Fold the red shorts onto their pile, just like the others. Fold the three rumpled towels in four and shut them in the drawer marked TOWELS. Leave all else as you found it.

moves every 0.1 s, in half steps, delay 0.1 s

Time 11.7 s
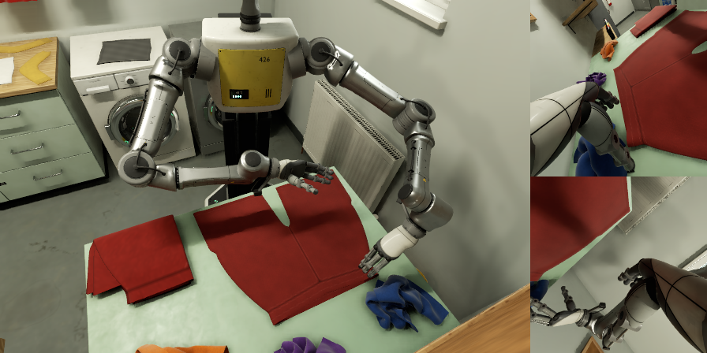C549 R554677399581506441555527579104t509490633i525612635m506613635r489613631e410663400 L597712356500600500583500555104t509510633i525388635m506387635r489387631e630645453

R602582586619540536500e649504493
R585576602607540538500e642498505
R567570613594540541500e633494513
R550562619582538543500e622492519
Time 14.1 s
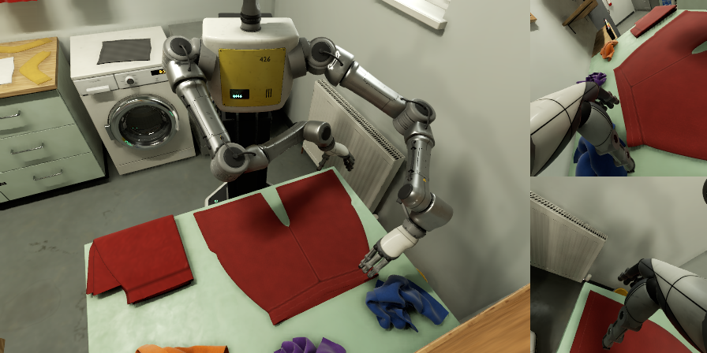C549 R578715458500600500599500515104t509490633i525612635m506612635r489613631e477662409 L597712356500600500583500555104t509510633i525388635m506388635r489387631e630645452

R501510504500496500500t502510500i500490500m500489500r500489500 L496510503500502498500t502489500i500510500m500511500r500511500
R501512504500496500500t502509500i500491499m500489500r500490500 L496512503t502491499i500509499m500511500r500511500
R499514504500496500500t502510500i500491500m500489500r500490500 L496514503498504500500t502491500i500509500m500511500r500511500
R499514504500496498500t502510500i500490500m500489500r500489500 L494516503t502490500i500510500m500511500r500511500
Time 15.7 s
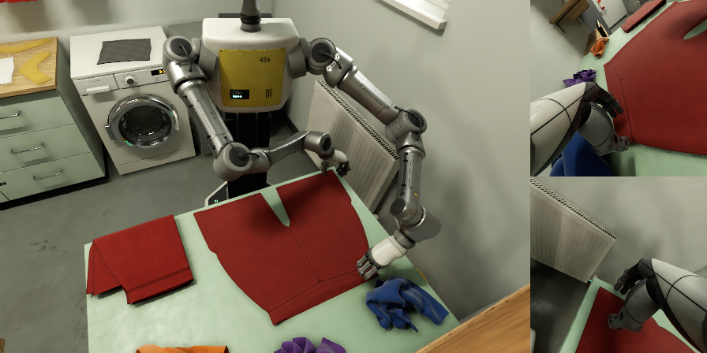C549 R580727461500600500597500525048t513519634i525583635m506583635r489585631e479664412 L596726356500600500587500550047t514479634i525417635m507416635r489415631e625653450

R499506504 L496508503500502500500
hold
hold
hold
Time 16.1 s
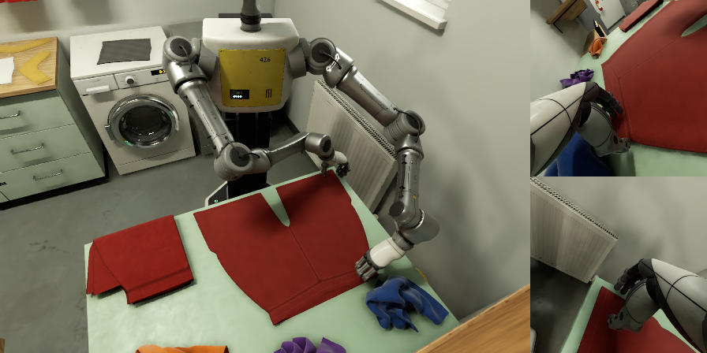C549 R581728461500600500596500526049t513518634i525583635m506583635r489585631e480665412 L596729356501600500588500548049t513482634i525416636m507416635r489415631e624654449

hold
hold
L496496501
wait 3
R498504500 L496502503
R498510500 L496508503
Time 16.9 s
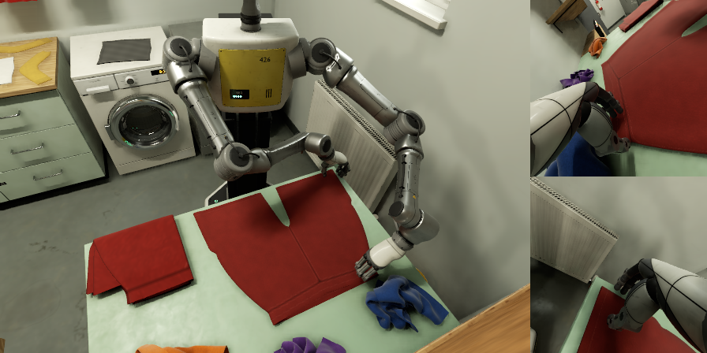C549 R581729461500600500596500526049t513518634i525583635m506583635r489585631e480665412 L595729356501600500588500548049t513482634i525416636m507416635r489415631e624654449

R496512503 L498512502
R496512503 L498512502
R498512502 L496510503
R498510502 L496510503
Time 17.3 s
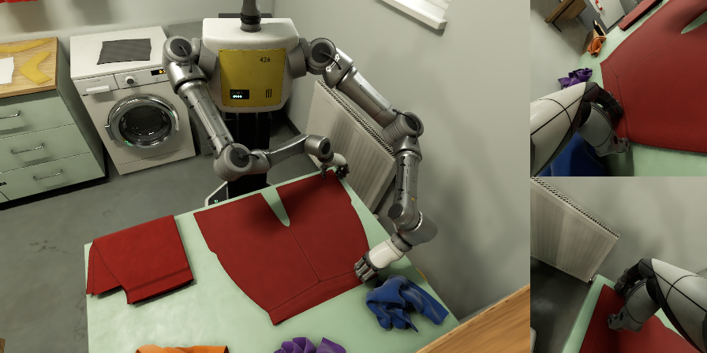C549 R580731461500600500597500526049t513518634i525583635m506583635r489585631e479666413 L595732356500600500588500548049t513482634i525416636m507417635r489415631e624656449

R498506502 L498506502
hold
R498502500
Lm500499501
Rt500502500i500498500m500498500r500498500 Lt500498500i500502500m500501501r500502500
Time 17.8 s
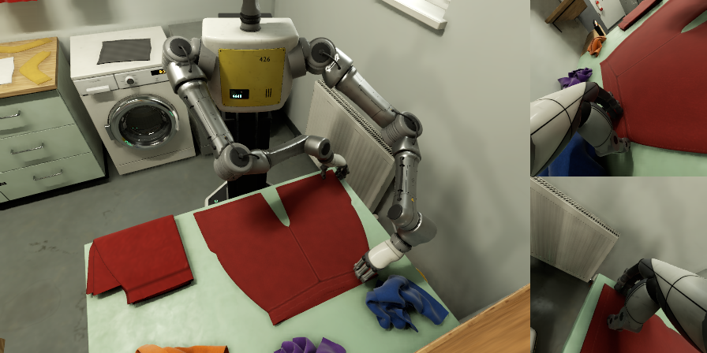C549 R581732461500600500596500526049t513518634i525583635m506583635r489585631e479667414 L595732356500600500588500548049t513482634i525417635m507417635r489415631e623656449

Rt501505500i500495500m500495500r500495500 Lt501495500i500505500m500504500r500505500
Lm500505500
Ri500495500m500495500r500495500 Lt501496500i500505500m500505500r500505500
Rt501504500i500495500m500495500r500495500 Lt501496500i500505500m500504500r500505500
Rt501504500i500495500m500495500r500495500 Li500505500m500505500r500505500
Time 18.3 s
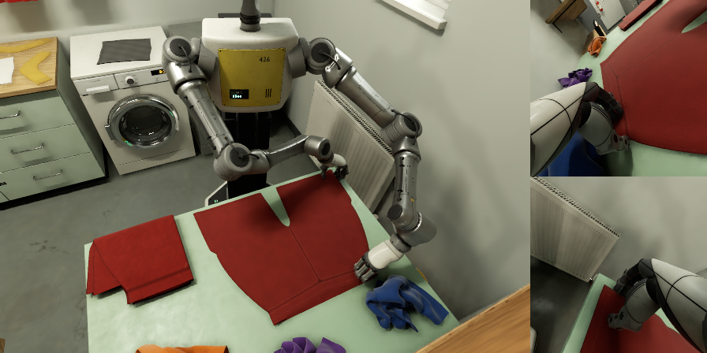C549 R580732461500600500597500526042t514520634i525578635m506579635r489580631e479667414 L595732356500600500588500548041t514478634i525420635m507421635r489420631e623656449

Ri500495500m500495500r500495500 Lt501497500i500505500r500505500
Rt501505500i500495500m500495500r500495500 Lt501497500i500505500m500504500r500505500
Rt501505500i500495500m500495500r500495500 Lt501497500i500505500m500505500r500505500
Rt501505500i500495500m500495500r500495500 Lt501496500i500506500r500505500
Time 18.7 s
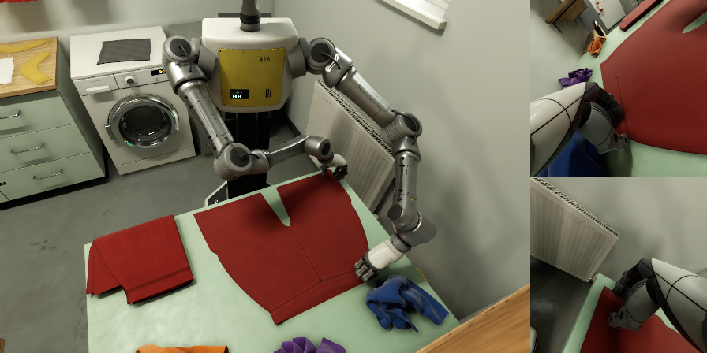C549 R580732461500600500597500526036t514521634i525573635m506573635r489574631e480667414 L595732356500600500588500548035t514475634i525424636m507424635r489426631e623656449

Rt501506500i500495500m500495500r500495500 Li500506500m500505500r500505500
Rt501506500i500495500m500495500r500495500 Lt501496500i500506500m500505500r500505500
Rt501507500i500495500m500495500r500495500 Lt501496500i500507499m500505500r500505500
Rt501507500i500495500m500495500r500495500 Lt501496500i500507499m500505500r500505500
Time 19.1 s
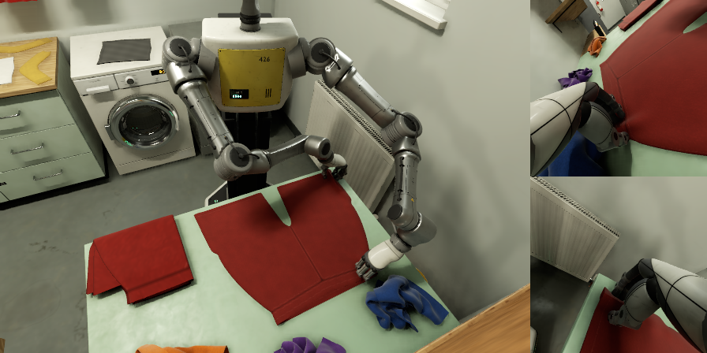C549 R580732461500600500596500526026t514525634i525566636m506567636r489567631e480667414 L595732356500600500588500548026t515471634i525429636m507430635r489433631e623656449

Rt501507500i500494500m500495500r500495500 Lt501496500i499506500m500505500r500505500
Rt501508500i500494500m500495500r500495500 Lt501496500i499505500m500505500r500505500
Rt501508500i500494500m500495500r500494500 Lt501496500i500505500m500505500r500505500
Rt501508500i500494500m500494500r500494500 Lt501495500i500506499m500505500r500505500
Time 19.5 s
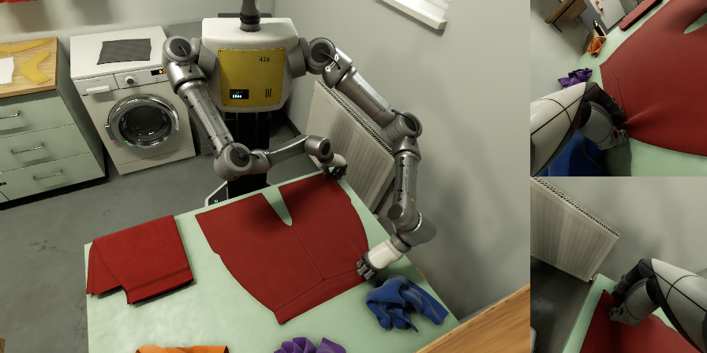C549 R580732461500600500596500526016t515529635i525560636m506561636r489562632e480666414 L595732356500600500588500548017t515468634i525435636m507435635r489438631e623656449

Rt502509499i500494499m500494500r500494500 Lt501495500i500506500m500505500r500506500
Rt501504499i500494499m500494500r500494500 Lt501495500i500506500m499505500r500506500
Rt502513497i499495498m500497498 Lt501494500i500506500m499505500r500505500
Rt503529490i496487494m500492495 Lt501494500i500507499m500506500
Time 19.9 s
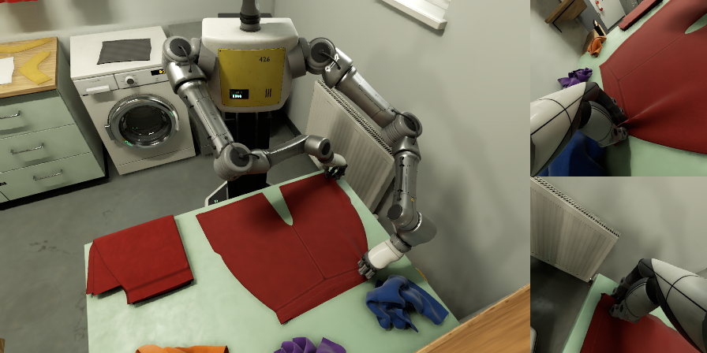C549 R580732461500600500596500526005t516534635i525554636m506555637r489554632e480666414 L595732356500600500588500548008t516464635i525440636m507440636r489445632e623656449

Rt506544480i494480490m499488493 Li499508499m500506500
Rt507547476i494478488m499487492 Lt501489497m500503498
Rt506546476 Lt503472489i496516493m499509495
Rt506546476m500487493 L501508504500500500500t506457479i493523489m499513493
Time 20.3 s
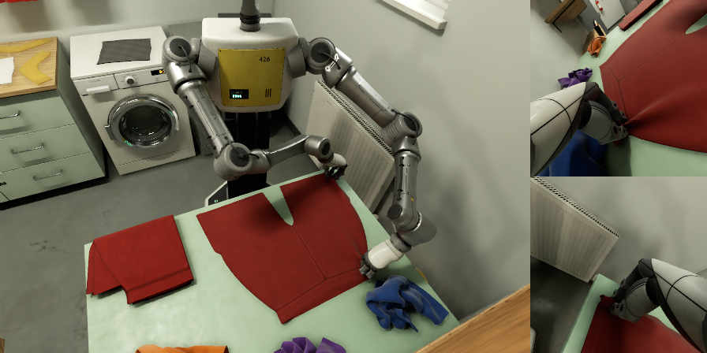C549 R580732461500600500596500526000t516536635i524551635m505554635r489552632e480666414 L595732356500600500588500548004t516464636i526445636m507443637r489448632e623656449

Rt506545476 Lt507453475i492525487m499515492
Rt506545476 Lt507454475
Rt506546476i493476487m497486493 Lt507454475m497515492
Rt506546476 Lt507454475i492526486
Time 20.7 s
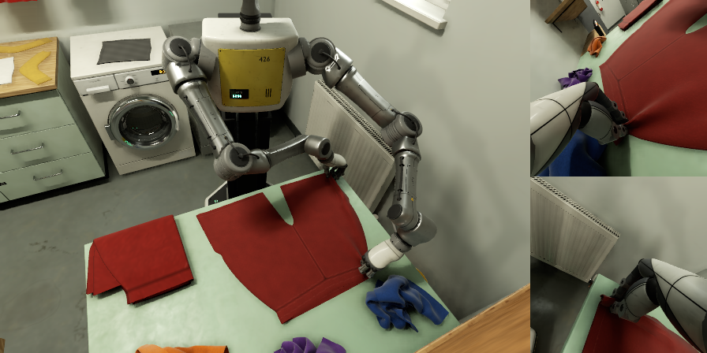C549 R581732461500600500596500526000t516537635i525552635m509554635r489552632e480667414 L595732356500600500588500548001t516462635i526446636m510443636r489448632e623656449

Rt506546476m497486493 Lt507454475
Rt506545476 Lt507454475
Rt506545476 Lt507454475
Rt506546476 Lt507454475
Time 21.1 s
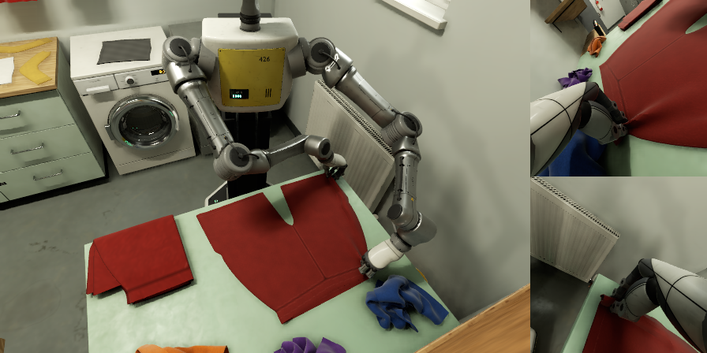C549 R581732461500600500596500526000t516538635i525552635m506553635r489552632e479667414 L595732356500600500588500548001t517461635i526445636m509443636r489448632e623656449

Rt506546476 Lt507454475
R496504501t506546476 L500506502t507454475
R492496500t506546476 L498500502t507454475
R487488496500500498500t506546476 L498494500502498498500t507454475
R482474493501500496500t506546476 L496486501501498496500t507454475
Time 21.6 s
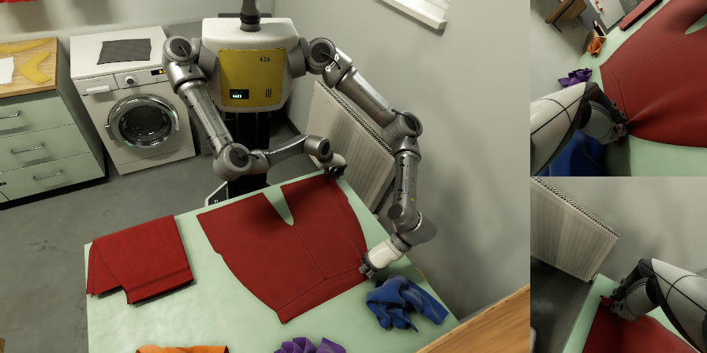C549 R580731461500600500596500526000t516538635i525552635m508553636r489552632e479666413 L595732356500600500588500548001t517461635i526445636m509443636r489448632e623656449

R476462492501498494500t506546476m497486492 L494476499501498496500t507454475
R472458491501500494500t506546476 L492470500501498496500t507454475
R468458492501500494500t506546476 L492470500501496496500t507454475
R467458488503500493500t506545476e466482470 L492472500503496495500t507454475
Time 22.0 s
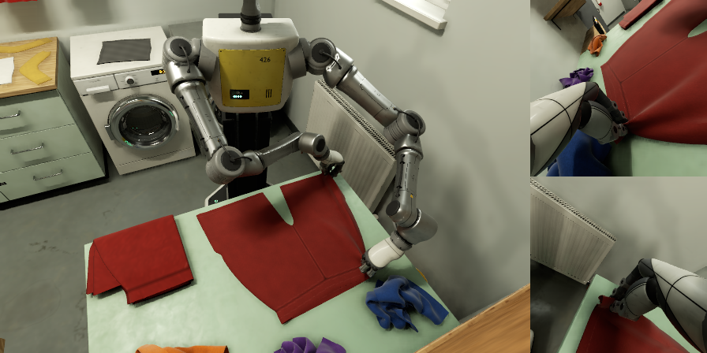C549 R575724459504600501596496526000t517539635i525553635m506553636r489552632e474665409 L594727356503600501587497550001t517461635i526445636m509443636r489448632e624654449

R467458486503500493500t506545476m499485492 L491474498503496495500t507454475
R465460487503500493500t506545476 L489476496505496493500t507454475
R463462489503502493500t506545476 L489476496504498491500t507454475
R463462487502502491500t506545476 L487476496504498491500t507454475
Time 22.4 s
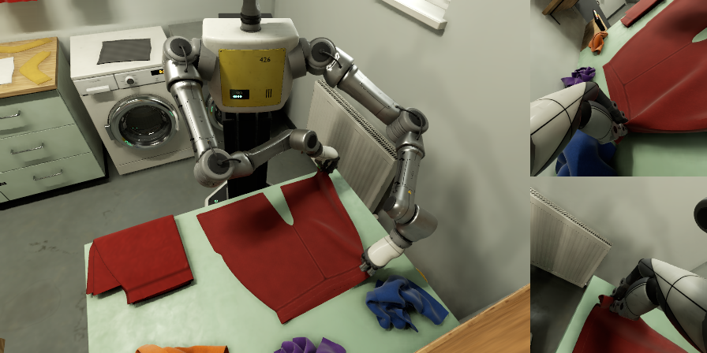C549 R569716456510599502596490526000t517539635i525553635m506553636r489552632e465663403 L593723355508600504585491552001t517461635i526445636m509443636r489448632e625651448

R463464487502502491500t506545476 L487478498504498491500t507454475
R460466485502502491500t506545476 L487480496506496491500t507454475
R460466485502502491500t506545476 L485480495506496491500t507454475e491482477
R458466484502500491500t506545476 L483482495506498491500t507454475
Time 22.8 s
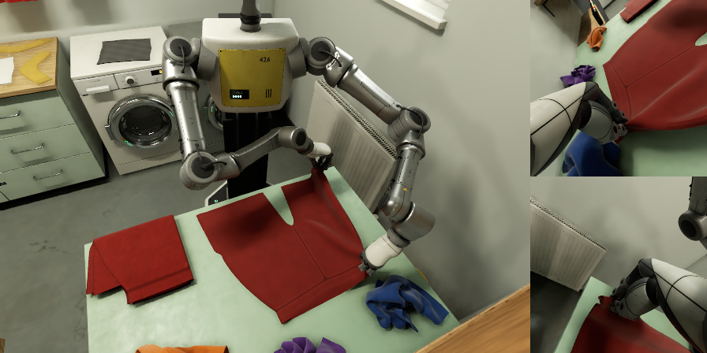C549 R561708453516599504596483524000t517539635i525553635m506553636r489552632e455663400 L591719354514599508583484553001t517461635i526445636m509443636r489448632e625648445

R458468484502500491500t506545476 L485480495504498491500t507454475
R460470485502502491500t506545476 L485484497504498491500t507454475
R463474487503502493500t506545476 L485486497505498493500t507454475
R469480490501502496500t506545476 L487488496503498493500t507454475
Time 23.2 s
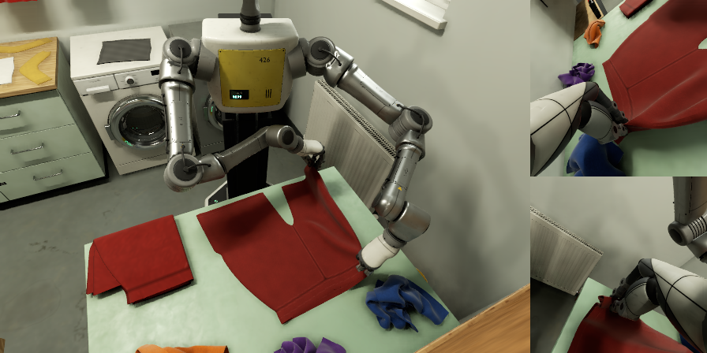C549 R554702449523597505594476523000t517539635i525553635m506553636r489552632e443663397 L588716353520597512581477553001t517461635i526445636m509443636r489448632e623645442

R476484492501500496500t506545476 L489490498503498495500t507454475
R485490497t506545476 L494496501t507454475
Rt506545476 Lt507454475
R498500502t506545476 Lt507454475
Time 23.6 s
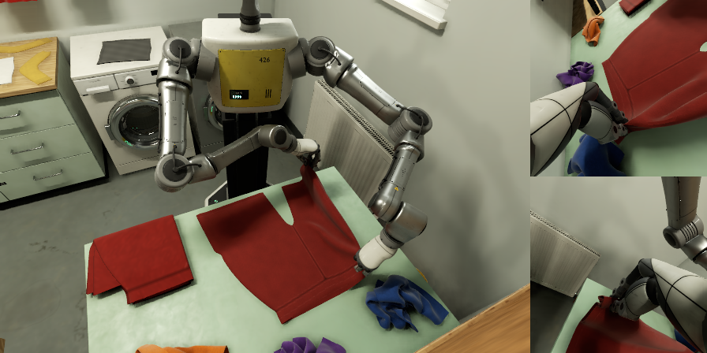C549 R550699448525597506594474523000t517539635i525553635m506553636r489552632e437662396 L587714352522597514580474554001t517461635i526445636m509443636r489448632e622644439

Rt506545476 Lt507454475
Rt506545476 Lt507454475
Rt506545476 Lt507454475
Rt506545476 Lt507454475
Rt506545476 Lt507454475
Rt506545476 Lt507454475 B501497500
Rt506545476 Lt507454475 B504486500
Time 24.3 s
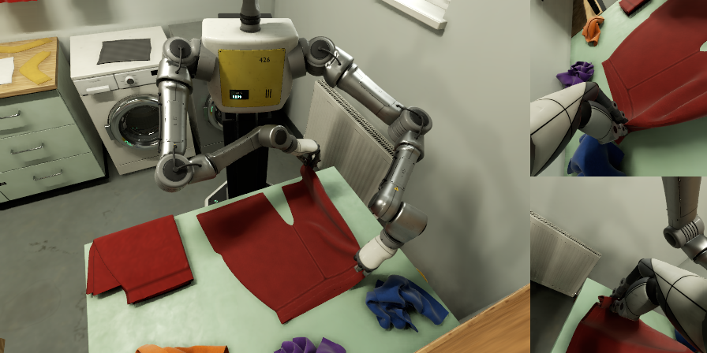C549 R550699448525597506594474523000t517539635i525553635m506553636r489552632e437662396 L587714352522597514580474554001t517461635i526445636m509443636r489448632e622644439

Rt506545476 Lt507454475 B509471501
Rt506545476 Lt507454475 B513458501
Rt506545476 Lt507454475 B516448501
Rt506545476 Lt507454475 B517443501
